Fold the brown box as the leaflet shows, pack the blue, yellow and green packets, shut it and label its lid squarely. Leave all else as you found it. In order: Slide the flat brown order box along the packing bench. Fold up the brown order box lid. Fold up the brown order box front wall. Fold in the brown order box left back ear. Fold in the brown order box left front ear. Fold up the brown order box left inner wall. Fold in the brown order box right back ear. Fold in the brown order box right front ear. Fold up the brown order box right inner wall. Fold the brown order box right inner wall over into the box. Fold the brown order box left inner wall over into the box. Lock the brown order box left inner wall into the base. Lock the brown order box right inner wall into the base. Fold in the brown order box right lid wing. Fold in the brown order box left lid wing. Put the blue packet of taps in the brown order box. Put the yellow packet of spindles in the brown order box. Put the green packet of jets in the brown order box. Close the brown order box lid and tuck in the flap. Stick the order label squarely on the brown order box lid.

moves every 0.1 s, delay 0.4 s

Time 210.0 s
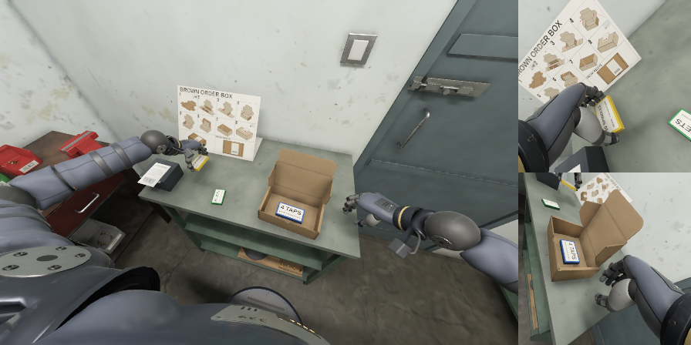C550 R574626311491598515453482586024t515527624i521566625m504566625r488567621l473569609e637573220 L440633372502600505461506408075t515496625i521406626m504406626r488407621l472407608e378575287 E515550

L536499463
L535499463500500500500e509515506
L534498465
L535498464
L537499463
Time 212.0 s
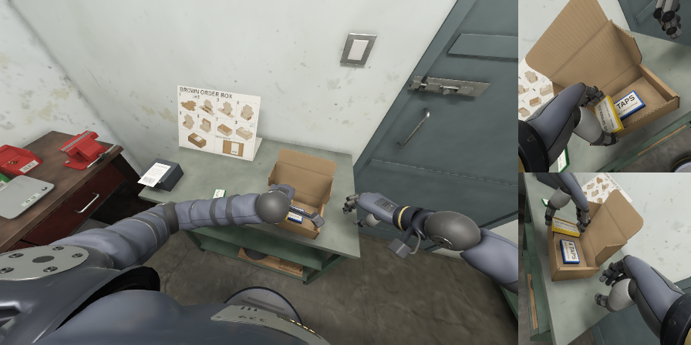C550 R574626311491598515453482586024t515527624i521566625m504566625r488567621l473569609e637573219 L526634324501600505463505407075t514496625i521406626m504406626r487407621l472407608e440615304 E515550

L499528501
L499518500
hold
hold
hold
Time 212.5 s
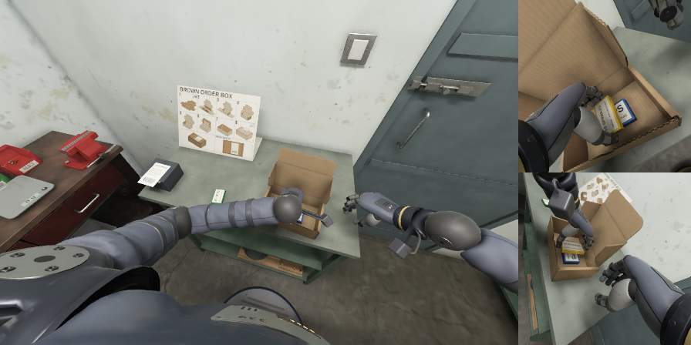C550 R574626311491598515453482586024t515527624i521566625m504566625r488567621l473569609e637573220 L533649328501600505463505407075t514496625i521406626m504406626r487407621l472407608e443618300 E515550

Lt500492501i500503501m500503500
Lt500497500i500501500m500501500r500501500
Lt500501500i500499500m500499500r500499500l500499500
Lt500502500i500498500m500498500r500498500l500498499
Lt500503500i500496500m500496500r500496500l500497499
Lt500503500i500496500m500496500r500496500l500495498
Lt500504500i500499500m500498500r500496500l499494498
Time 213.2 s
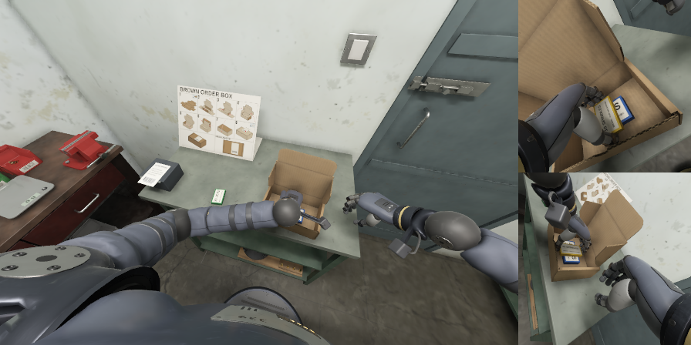C550 R574626311491598515453482586024t515527624i521566625m504566625r488567621l473569609e637573220 L533651328502600505463505407077t515498625i521405626m504405626r487406621l472407608e443618300 E515550

Lt500504500l500496498
Lt500503500r501499500
L500496501i500500499
L500490501e501495506
L500474500t501501500e503492511
L498461497i500499500
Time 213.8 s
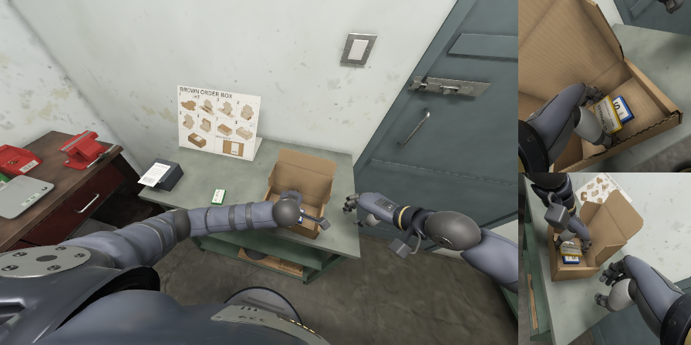C550 R574626311491598515453482586024t515527624i521566625m504566625r488567621l473569609e637573220 L533651328502600505463505407087t514504625i521402626m504401626r487401621l472403606e442618300 E515550

L493461491
L485470484
L474481480
L464489480
L456495487e459496494
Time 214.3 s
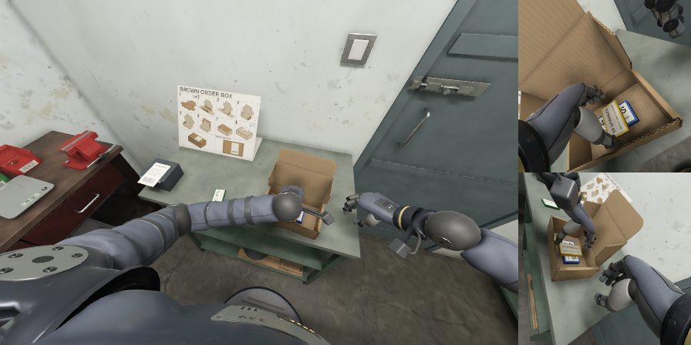C550 R574626311491598515453482586024t515527624i521566625m504566625r488567621l473569609e637573219 L532638327502600505463506407089t515505624i521401625m504401626r488401621l473403606e444615304 E515550

L453499496e451492493
L454501506e448488492
L456502512e448483491
L456502516
L456502518500502500500
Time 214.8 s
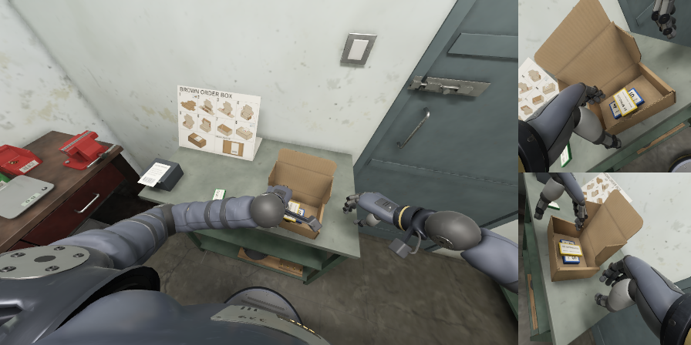C550 R574626311491598516453482586024t515527624i521566625m504566625r488567621l473569609e637573220 L514631319502600506463506407089t515505624i521401625m504401626r488401621l473403606e427614301 E515550

L461502516500505500500
L468502514500509500500
L477503512499513500500
L483503511500516500500
L486503510500517500500
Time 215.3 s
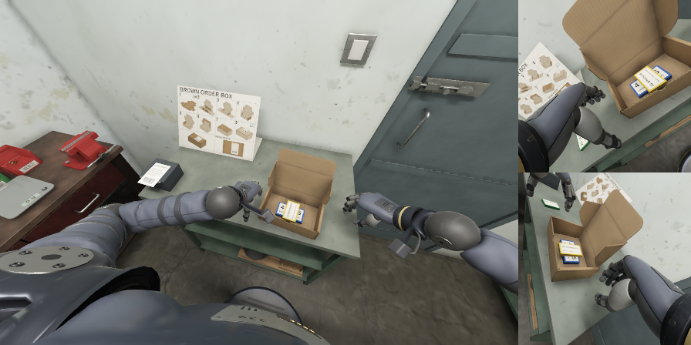C550 R574626311491598515453482586024t515527624i521566625m504566625r488567621l473569609e637573219 L491632326502600505461506408089t515505624i521401625m504401626r488401621l473403606e398602294 E515550

L487503509500517500500
L487503509500518500500
L486503509500518500500
L485503510500518500500
L485503510500518500500
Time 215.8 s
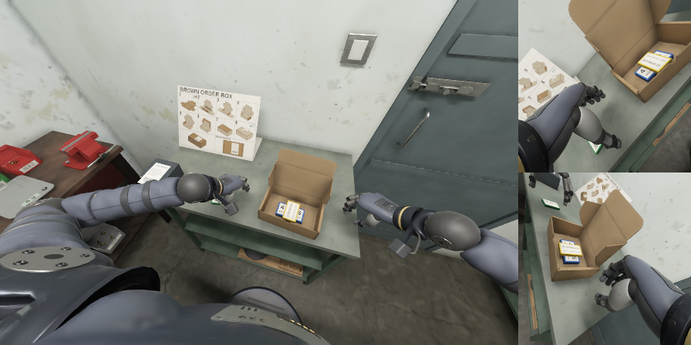C550 R574626311491598515453482586024t515527624i521566625m504566625r488567621l473569609e637573220 L480634332503600504438505422089t515505624i521401625m504401626r488401621l473403606e384586289 E515550

L486503509500518499500
L487503508500517499500
L487503509500517500500
L486503509500518500500
L486503509500519500500
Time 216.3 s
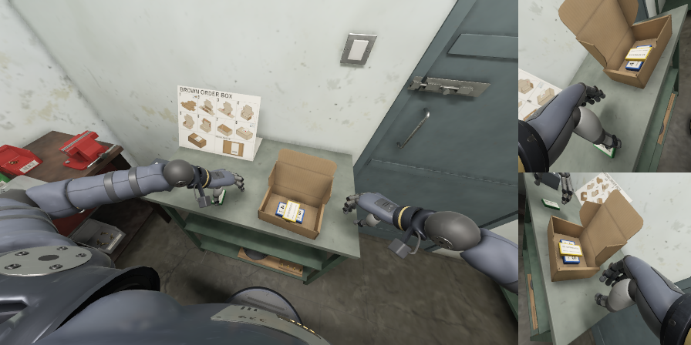C550 R574626311491598515453482586024t515527624i521566625m504566625r488567621l473569609e637573220 L472635337504600503415505447089t515505624i521401625m504401626r488401621l473403606e378576288 E515550

L486503509500519500500
L487503509500518500500
L487503509500517500500
L487503509500518501500
L487503509500517500500
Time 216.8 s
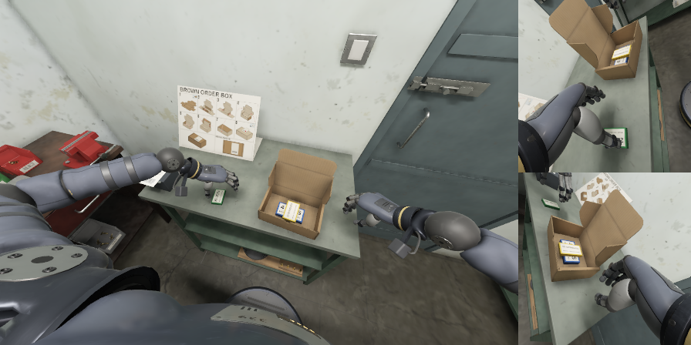C550 R574626311491598515453482586024t515527624i521566625m504566625r488567621l473569609e637573220 L465637341505600501403505477089t515505624i521401625m504401626r488401621l473403606e379574289 E515550

L492502506500511500500
hold
hold
hold
hold
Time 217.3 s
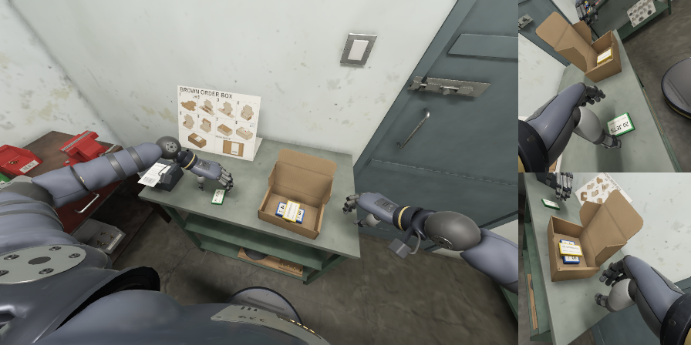C550 R574626311491598515453482586024t515527624i521566625m504566625r488567621l473569609e637573219 L458638346505600499400505508089t515505624i521401625m504401626r488401621l473403606e382578292 E515550

hold
L499500500
L499500500
hold
hold
L501520500t500492500i500508500m500508500r500506500l500505502
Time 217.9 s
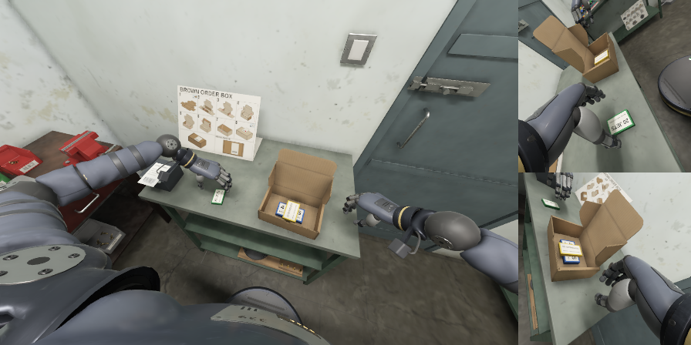C550 R574626311491598515453482586024t515527624i521566625m504566625r488567621l473569609e637573219 L458639346505600500401505510089t515505624i521401625m504401626r488401621l473403606e382578293 E515550

L501539501t500495501i500502501m500501500l500502501e507513503
L501543500t500481501i500509501m500504500r500506500l500502501
L500535501t500497500i500503500m500505500r500506500l500501501
L500521499t500501499i500504499m500504500
Lt500504499i500499499m500504500
Lt499501500m500501500
